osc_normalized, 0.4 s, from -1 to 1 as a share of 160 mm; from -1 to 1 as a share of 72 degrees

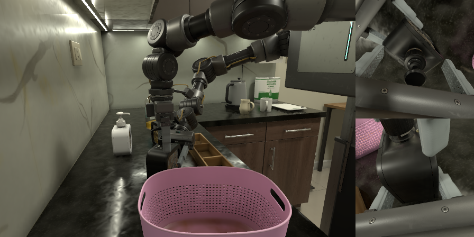R 618 5 48, 41 81 -42, 89 -46 -1, 64. L 632 31 126, -1 1 -100, -8 100 1, 102. Camera 651 585 331, -11 -96 -25, -99 12 -3

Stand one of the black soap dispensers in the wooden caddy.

[0.000, 0.000, 0.000, 0.000, 0.000, 0.000, 0.02, 0.000, 0.001, -0.003, 0.000, 0.000, 0.000, 0.22]
